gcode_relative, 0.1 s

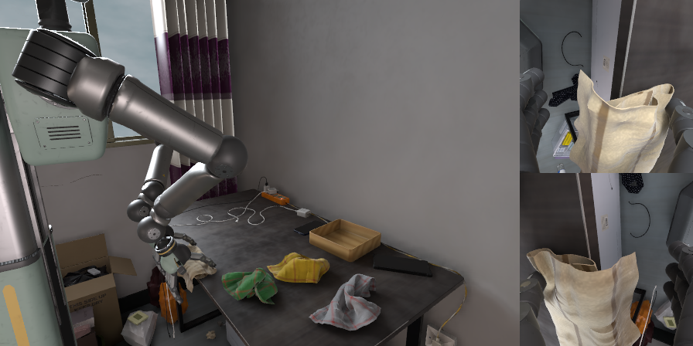R 306 -45 715, 46 6 -88, -88 -10 -47, 122, tips 0 -71 145, 23 69 147, 0 69 147, -23 69 147. L 288 138 715, 47 5 -88, 88 10 47, 122, tips 0 71 145, 23 -69 147, 0 -69 147, -23 -69 147. Base. Camera 146 -873 1255, 43 87 -23, 89 -45 -4

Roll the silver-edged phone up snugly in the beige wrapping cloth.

T1 G91 G1 X4.3 Y0.6 Z0.2 A0.0 B0.0 C0.0 S122.0
T2 G91 G1 X4.5 Y1.0 Z0.0 A0.0 B0.0 C0.0 S121.8
